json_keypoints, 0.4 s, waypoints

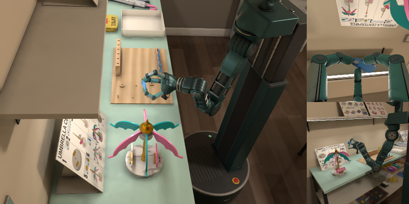R 564 25 315, 99 -14 10, 8 88 46, 29, tips 0 -23 135, 20 11 135, -20 12 136. Base. Camera 881 903 1183, -27 -64 -72, -94 32 7
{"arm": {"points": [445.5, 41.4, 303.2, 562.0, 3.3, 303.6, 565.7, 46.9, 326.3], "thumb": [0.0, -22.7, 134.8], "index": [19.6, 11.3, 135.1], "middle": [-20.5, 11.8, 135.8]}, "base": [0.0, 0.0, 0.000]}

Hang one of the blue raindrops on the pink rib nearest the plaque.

{"arm": {"points": [424.3, 153.5, 349.1, 542.1, 125.5, 341.8, 545.1, 159.9, 340.8], "thumb": [0.0, -23.0, 135.2], "index": [17.5, 9.9, 134.4], "middle": [-17.5, 10.1, 134.2]}}
